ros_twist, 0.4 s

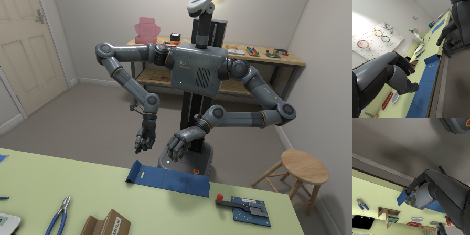R 562 -108 48, 98 8 -16, -17 19 -97, 3, tips 17 32 124, 25 61 125, 6 43 75, -13 40 67. L 568 66 92, 49 -14 -86, -66 59 -47, 31, tips 17 -23 124, 26 -69 125, 6 -72 125, -15 -72 121. Base. Camera 1011 192 606, -77 -24 -59, -34 94 6

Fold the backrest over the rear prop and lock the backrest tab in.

right_twist: {linear: {x: 0.032, y: -0.003, z: 0.057}, angular: {x: 1.18, y: 0.61, z: -0.50}}
right_gripper: {position: 0.003}
right_thumb: {thumb_x: 0.000, thumb_y: 0.000, thumb_z: 0.000}
right_index: {index_x: 0.000, index_y: 0.000, index_z: 0.000}
right_middle: {middle_x: 0.000, middle_y: 0.000, middle_z: 0.000}
right_ring: {ring_x: 0.000, ring_y: 0.000, ring_z: 0.000}
left_twist: {linear: {x: -0.113, y: 0.062, z: -0.016}, angular: {x: -0.59, y: -0.62, z: 0.69}}
left_gripper: {position: 0.013}
left_thumb: {thumb_x: 0.004, thumb_y: -0.030, thumb_z: -0.010}
left_index: {index_x: -0.001, index_y: 0.022, index_z: -0.005}
left_middle: {middle_x: 0.000, middle_y: 0.011, middle_z: -0.004}
left_ring: {ring_x: 0.000, ring_y: 0.000, ring_z: 0.000}
cmd_vel: {linear: {x: 0.000, y: 0.000}, angular: {z: 0.000}}
